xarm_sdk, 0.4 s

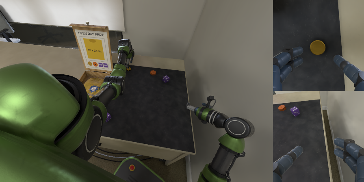R 563 -31 159, 69 33 -65, 43 -90 0, 62, tips 0 -40 145, 12 39 147, -12 39 147. L 722 571 62, -1 7 -100, 98 18 0, 61, tips 0 39 146, 12 -39 146, -12 -38 146. Base. Head 35 52. Camera 96 45 717, 50 36 -79, 58 -81 0
right.set_servo_cartesian([563.0, -31.2, 158.9, -180.0, -49.8, 25.6])
right.set_gripper_position(417)
right.move_thumb(0.0, -40.2, 145.4)
right.move_index(11.5, 38.9, 146.8)
right.move_middle(-11.5, 38.6, 146.5)
left.set_servo_cartesian([722.4, 571.1, 62.4, 180.0, -4.0, 100.2])
left.set_gripper_position(409)
left.move_thumb(0.0, 39.2, 145.5)
left.move_index(11.5, -38.6, 146.4)
left.move_middle(-11.5, -38.4, 146.5)
base.move(0.0, 0.0, 0.0)
head.move(35.4, 51.6)

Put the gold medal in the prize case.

right.set_gripper_position(419)
right.move_thumb(0.0, -40.2, 145.7)
right.move_index(11.5, 39.3, 146.9)
right.move_middle(-11.5, 39.0, 146.6)
left.set_servo_cartesian([721.3, 575.5, 43.0, 180.3, -2.3, 100.6])
left.set_gripper_position(403)
left.move_thumb(0.0, 38.7, 145.5)
left.move_index(11.5, -38.7, 146.5)
left.move_middle(-11.5, -37.9, 146.4)
head.move(35.3, 51.6)
